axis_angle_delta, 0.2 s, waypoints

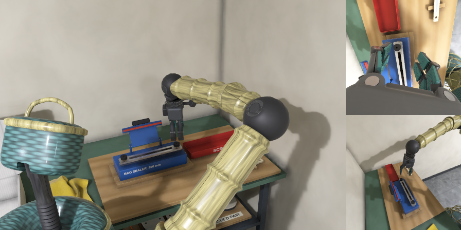R 735 -109 1037, 23 3 -97, -94 -27 -22, 67. Camera -472 -502 1777, 84 28 -47, 30 -95 -3

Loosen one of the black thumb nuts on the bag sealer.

position: 2.1 1.2 -1.5; rotation: -0.05 0.94 -0.35 8.7; gripper: 6.2
